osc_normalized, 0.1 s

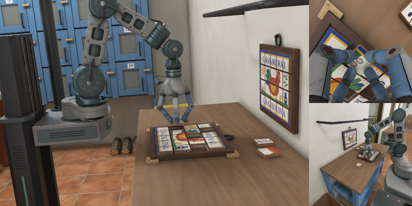R 446 -99 876, 1 0 -100, 100 -8 0, 30, tips 0 -26 156, 25 0 156, 0 24 156, -24 0 156. Base. Camera 354 -1337 1224, 1 97 -22, 100 -3 -8

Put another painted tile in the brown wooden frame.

[-0.009, -0.012, -0.006, 0.001, 0.003, 0.020, 0.81, 0.000, 0.000, 0.000, 0.000, 0.000, 0.000, 0.000, 0.000, 0.000, 0.000, 0.000, 0.000, 0.000, 0.000, 0.000]
